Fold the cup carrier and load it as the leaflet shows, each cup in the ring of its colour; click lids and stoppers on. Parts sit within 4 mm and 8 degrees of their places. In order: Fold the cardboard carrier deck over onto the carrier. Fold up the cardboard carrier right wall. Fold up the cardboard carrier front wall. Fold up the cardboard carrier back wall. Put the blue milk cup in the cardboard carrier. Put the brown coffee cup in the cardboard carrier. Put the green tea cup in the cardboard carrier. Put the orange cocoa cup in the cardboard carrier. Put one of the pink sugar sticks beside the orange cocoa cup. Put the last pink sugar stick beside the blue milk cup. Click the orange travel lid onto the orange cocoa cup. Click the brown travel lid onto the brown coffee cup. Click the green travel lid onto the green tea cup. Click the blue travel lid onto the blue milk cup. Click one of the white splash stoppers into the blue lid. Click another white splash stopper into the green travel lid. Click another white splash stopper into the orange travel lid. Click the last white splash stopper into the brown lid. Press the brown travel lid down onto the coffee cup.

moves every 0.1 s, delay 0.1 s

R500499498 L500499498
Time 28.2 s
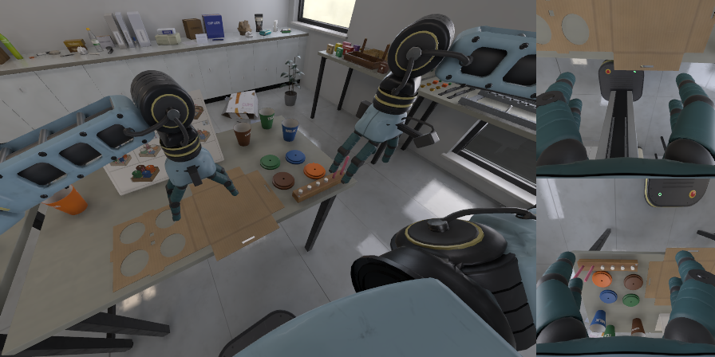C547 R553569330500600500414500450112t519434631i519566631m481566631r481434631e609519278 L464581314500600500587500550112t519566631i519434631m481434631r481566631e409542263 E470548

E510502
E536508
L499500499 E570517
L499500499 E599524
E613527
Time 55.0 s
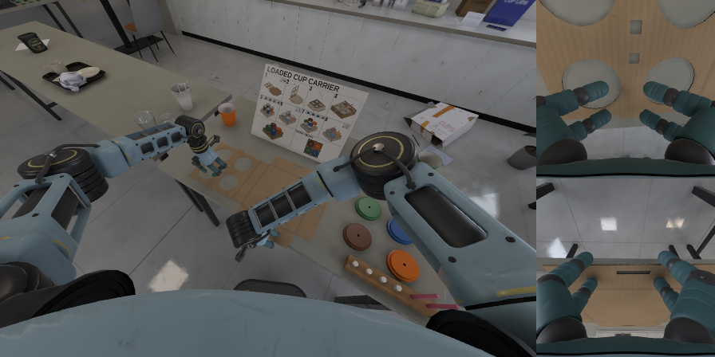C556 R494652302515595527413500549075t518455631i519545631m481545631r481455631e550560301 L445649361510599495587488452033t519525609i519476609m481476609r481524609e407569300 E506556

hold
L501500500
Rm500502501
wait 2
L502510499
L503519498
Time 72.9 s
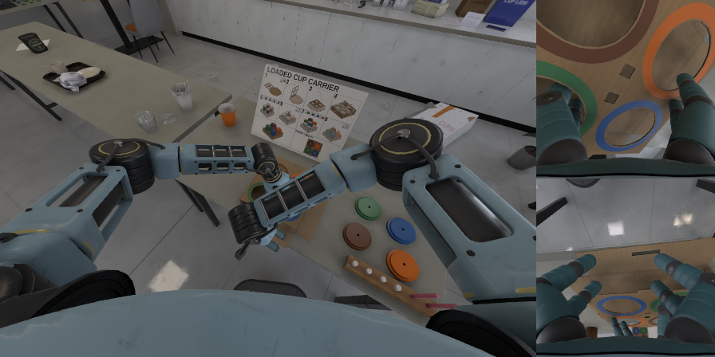C556 R500641298517596521421500562063t518460623i519539624m481540624r481461624e555555303 L515646334533594501594467504112t519566631i519434631m481434631r481566631e429571309 E506556

R533481481497524502500e536496499
R534482481497524502500 Le495503498
R536484484497524502500
R538487490497524502500
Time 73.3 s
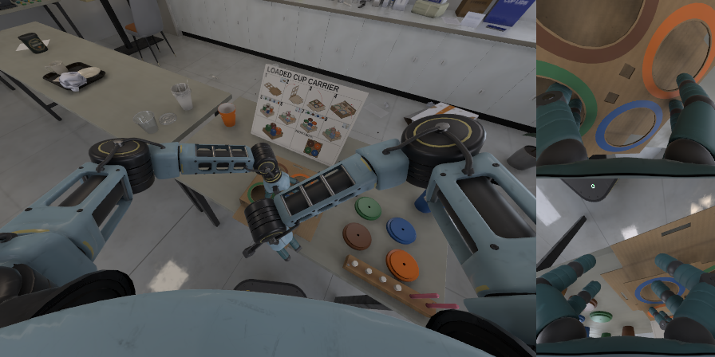C556 R510634292519597513441501581064t518460623i519540624m481540624r481460623e567552303 L515646334533594501594467504112t519566631i519434631m481433631r481566631e429570309 E506556

R540491498497524502500 Lm500504501
R540497507497524502500
R539503513497524503500
R538507517498524503500 Lm500504502
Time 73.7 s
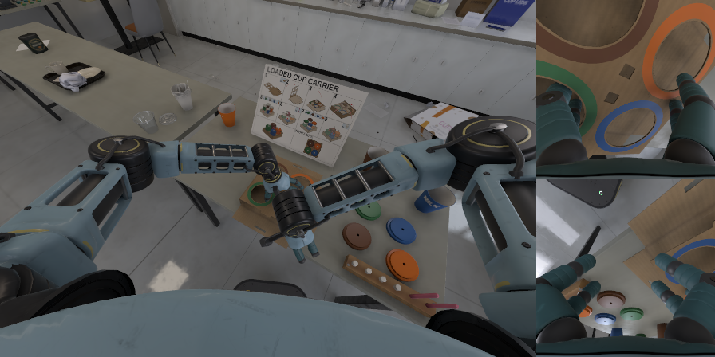C556 R523632291518598505465502594064t518460623i519540624m481540624r481460623e582551299 L515646334533594502594467504112t519566631i519434631m481433631r481566631e429569309 E506556

R538510520498524503500
R537511521499524503500
R537511522499524503500
R536512522500524503500
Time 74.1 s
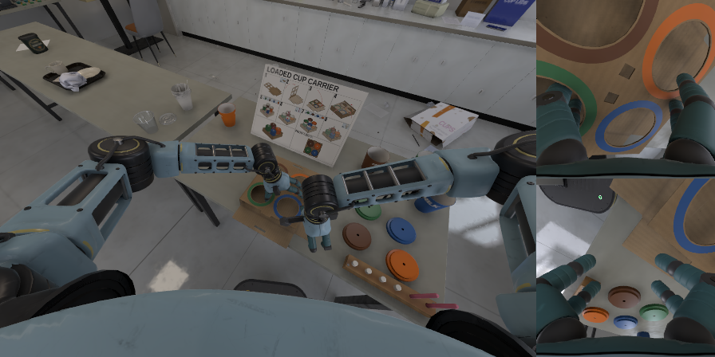C556 R536635297514599498492503600064t518460623i519540624m481540624r481460623e596551292 L515646334533594502594467504112t519566631i519434631m481433631r481566631e428569309 E506556

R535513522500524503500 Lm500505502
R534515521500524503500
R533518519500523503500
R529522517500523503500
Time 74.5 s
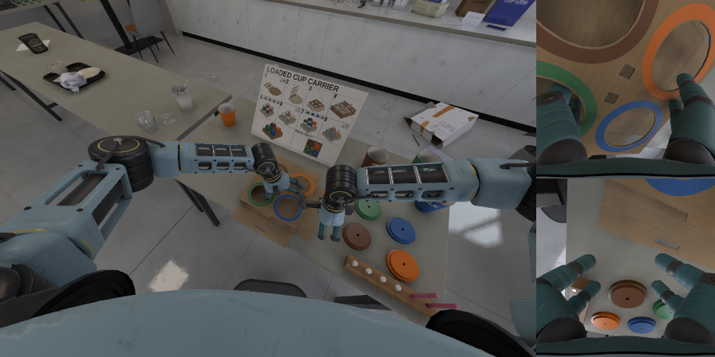C556 R547639305509599494520504598064t518460623i519540624m481540624r481460623e606552285 L515646334533594501594467504112t519566631i519434631m481433631r481566631e428569309 E506556

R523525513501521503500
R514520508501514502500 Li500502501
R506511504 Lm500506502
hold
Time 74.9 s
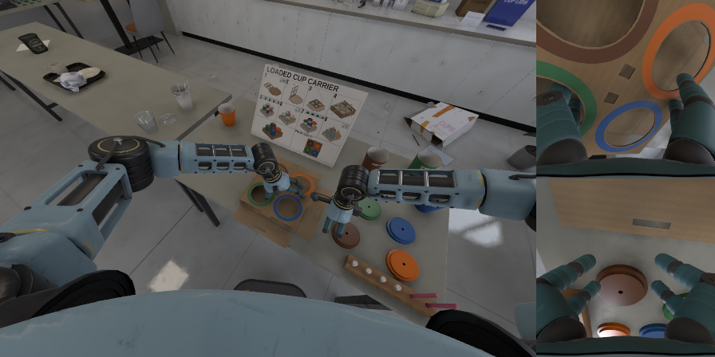C556 R554646309504600493540505592064t518460623i519540624m481540624r481460623e610555280 L515646334533594501594467504112t519566631i519434631m481433631r481566631e428569309 E506556

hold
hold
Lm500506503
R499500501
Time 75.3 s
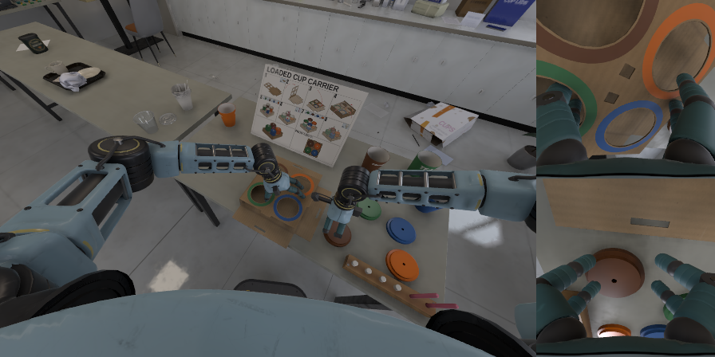C556 R555647309504600493540505591064t518460623i519540624m481540624r481460623e610556280 L515646334533594502594467504112t519566631i519434631m481433631r481566631e428569309 E506556

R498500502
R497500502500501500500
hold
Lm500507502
